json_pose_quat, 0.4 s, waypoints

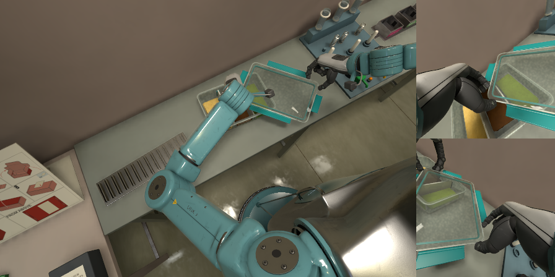R 466 -172 83, -1 18 -98, 99 17 2, 23, tips 11 17 125, 20 69 125, 5 40 64. L 509 84 83, -5 -24 -97, -100 5 3, 31, tips 15 -24 124, 21 -70 125, 4 -70 126. Base. Camera 164 293 786, 33 -7 -94, -36 -93 -5
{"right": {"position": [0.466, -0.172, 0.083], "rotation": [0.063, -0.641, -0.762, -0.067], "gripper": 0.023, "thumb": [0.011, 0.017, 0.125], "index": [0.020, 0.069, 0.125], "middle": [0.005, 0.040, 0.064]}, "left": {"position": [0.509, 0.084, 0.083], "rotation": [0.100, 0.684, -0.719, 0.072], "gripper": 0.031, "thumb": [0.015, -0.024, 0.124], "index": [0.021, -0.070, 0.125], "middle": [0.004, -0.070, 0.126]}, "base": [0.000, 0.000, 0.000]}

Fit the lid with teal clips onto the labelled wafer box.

{"right": {"position": [0.500, -0.126, 0.085], "rotation": [0.073, -0.548, -0.831, -0.064], "gripper": 0.007, "thumb": [0.019, 0.026, 0.124], "index": [0.022, 0.069, 0.125], "middle": [0.005, 0.039, 0.064]}, "left": {"position": [0.487, 0.119, 0.083], "rotation": [0.102, 0.754, -0.643, 0.085], "gripper": 0.016, "thumb": [0.024, -0.033, 0.122], "index": [0.022, -0.059, 0.123]}}
